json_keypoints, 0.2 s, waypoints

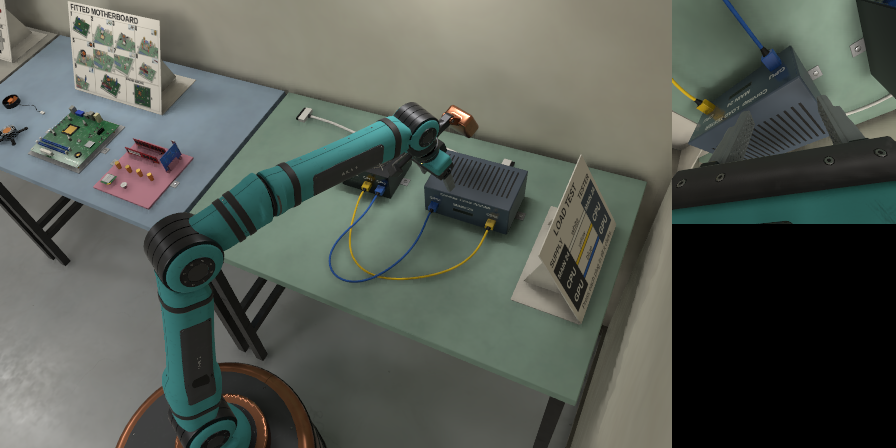R 848 -5 128, 29 2 -96, -7 100 0, 75. Base. Camera 200 -759 1227, 27 57 -78, 80 -58 -15
{"arm": {"points": [813.9, -7.3, 243.0, 851.5, -52.3, 127.9, 845.1, 43.0, 128.1]}, "base": [0.0, 0.0, 0.000]}

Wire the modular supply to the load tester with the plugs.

{"arm": {"points": [935.0, 18.0, 250.2, 945.3, -39.8, 135.2, 985.0, 47.0, 134.7]}, "base": [0.4, 0.1, 0.001]}
